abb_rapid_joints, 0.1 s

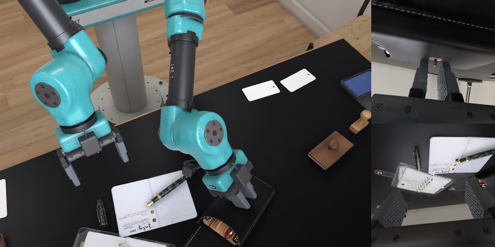R joints 0 45 98 -53 21 40, 756 -261 136, 40 4 -92, -7 100 1, 94. L joints -18 86 43 -70 47 88, 920 -3 49, 57 30 -77, -47 88 0, 18. Camera 1158 -262 774, -53 26 -81, 44 90 0
T_ROB_R: MoveAbsJ [-0.4,44.8,97.9,-52.7,20.6,39.6], vmax, fine, tool0;
T_ROB_R: g_MoveTo 94.0;
T_ROB_L: MoveAbsJ [-17.9,85.9,42.6,-69.8,47.4,87.9], vmax, fine, tool0;
T_ROB_L: g_MoveTo 18.3;

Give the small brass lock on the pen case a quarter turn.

T_ROB_L: MoveAbsJ [-18.1,84.5,44.0,-69.8,47.6,88.2], vmax, fine, tool0;
